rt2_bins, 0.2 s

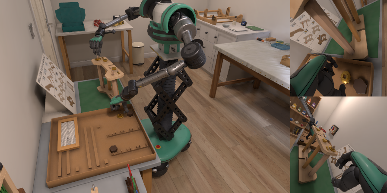R 447 -166 229, 19 40 -90, 43 79 45, 34, tips 15 22 124, 24 71 125, 7 71 126, -10 41 66, -22 39 60. L 407 313 43, -1 0 -100, -72 70 0, 35, tips 15 -13 114, 15 -81 115, 6 -44 74, -10 -40 65, -21 -39 59. Base. Camera 565 1252 750, -27 -80 -54, -95 32 0

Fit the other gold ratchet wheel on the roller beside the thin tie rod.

0 128 128 128 128 128 128 164 128 128 128 128 128 128 128 128 128 128 128 128 128 128 128 128 128 124 128 128 128 177 129 126 123 129 130 124 128 128 128 128 128 128 128 128 128 128 128 128
